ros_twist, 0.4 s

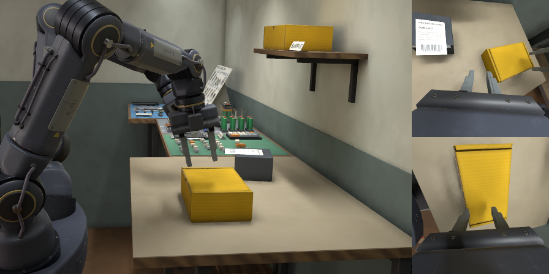R 450 -9 130, 21 0 -98, 98 0 21, 51. L 464 226 151, 46 -45 -76, -40 -87 28, 28. Base. Camera 287 -1143 404, 15 97 -19, 99 -14 3

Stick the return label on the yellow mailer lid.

right_twist: {linear: {x: 0.033, y: -0.084, z: 0.032}, angular: {x: -0.01, y: 0.00, z: 0.01}}
right_gripper: {position: 0.000}
left_twist: {linear: {x: 0.000, y: 0.000, z: 0.000}, angular: {x: 0.00, y: 0.00, z: 0.00}}
left_gripper: {position: 0.028}
cmd_vel: {linear: {x: 0.000, y: 0.000}, angular: {z: 0.000}}
